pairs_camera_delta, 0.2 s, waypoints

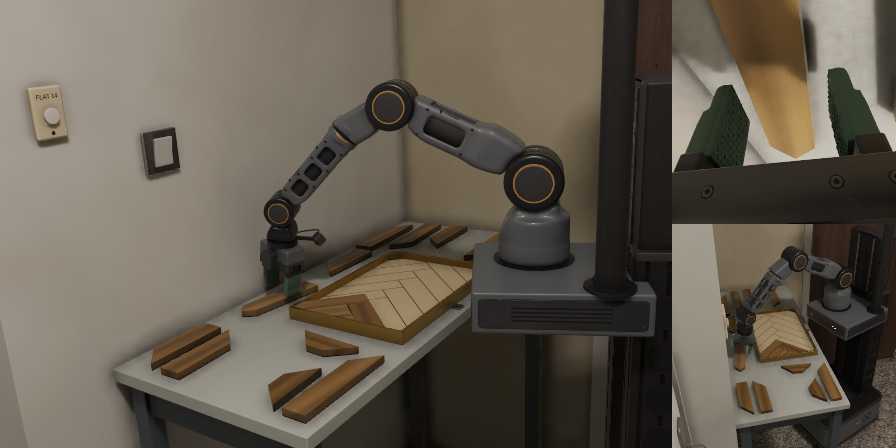R -125 140 1604, -4 93 37, 71 29 -64, 58. Base. Camera 602, -7 -96 -27

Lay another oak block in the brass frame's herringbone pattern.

position x=-2 y=+1 z=+2 rotation rx=-4.6 ry=+1.6 rz=-4.4 | base forward=+0 left=+0 turn_left=+0.0
